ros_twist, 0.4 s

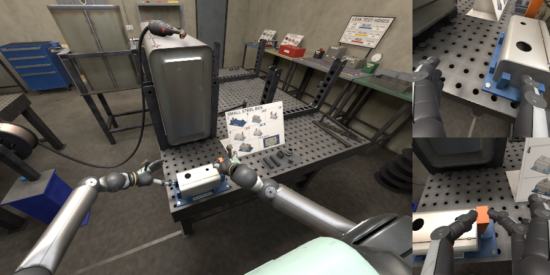R 549 -259 173, 82 -2 -57, -2 -100 0, 12, tips 0 -14 144, 23 81 144, 0 16 146, -23 78 145. L 631 8 91, 24 -85 -47, -96 -28 0, 126, tips 0 76 145, 23 -74 147, 0 -74 147, -23 -74 147. Base. Head -20 41. Camera 134 -30 738, 70 -26 -66, -34 -94 0

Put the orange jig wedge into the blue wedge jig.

right_twist: {linear: {x: 0.003, y: 0.009, z: -0.031}, angular: {x: -0.01, y: -0.01, z: 0.00}}
right_gripper: {position: 0.000}
right_thumb: {thumb_x: 0.000, thumb_y: -0.002, thumb_z: 0.003}
right_index: {index_x: 0.000, index_y: -0.004, index_z: 0.001}
right_middle: {middle_x: 0.000, middle_y: 0.000, middle_z: 0.000}
right_ring: {ring_x: 0.000, ring_y: 0.000, ring_z: 0.000}
left_twist: {linear: {x: -0.008, y: -0.012, z: -0.006}, angular: {x: -0.02, y: 0.01, z: -0.04}}
left_gripper: {position: 0.126}
left_thumb: {thumb_x: 0.000, thumb_y: 0.000, thumb_z: 0.000}
left_index: {index_x: 0.000, index_y: 0.000, index_z: 0.000}
left_middle: {middle_x: 0.000, middle_y: 0.000, middle_z: 0.000}
left_ring: {ring_x: 0.000, ring_y: 0.000, ring_z: 0.000}
cmd_vel: {linear: {x: 0.000, y: 0.000}, angular: {z: 0.000}}
head: {pan: 0.00, tilt: 0.00}
